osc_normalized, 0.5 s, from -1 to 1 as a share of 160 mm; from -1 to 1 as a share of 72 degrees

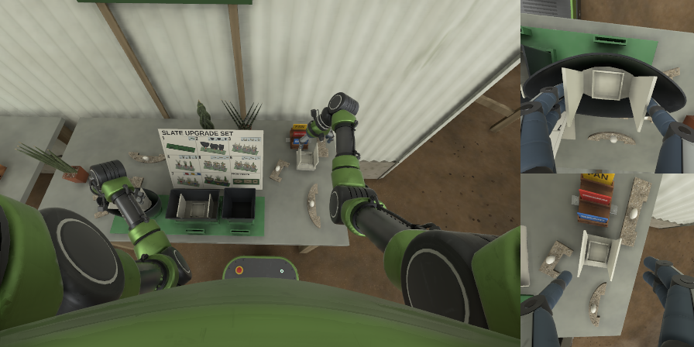R 630 -221 191, 13 -12 -98, 25 -96 15, 102, tips 0 -60 146, 12 59 147, -12 59 147. L 372 528 169, 0 0 -100, 0 100 0, 104, tips 0 60 146, 12 -60 147, -12 -60 147. Base. Camera 96 2 997, 43 1 -90, 2 -100 0

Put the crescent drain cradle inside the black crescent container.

[0.014, 0.029, -0.173, 0.069, 0.059, -0.165, -0.63, 0.000, 0.000, 0.000, 0.000, 0.000, 0.000, 0.000, 0.000, 0.000, 0.000, 0.000, 0.000, 0.000, 0.000, 0.000, -0.41, 0.000, 0.000, 0.000, 0.000, 0.000, 0.000, 0.000, 0.000, 0.000, 0.000, 0.000, 0.000]
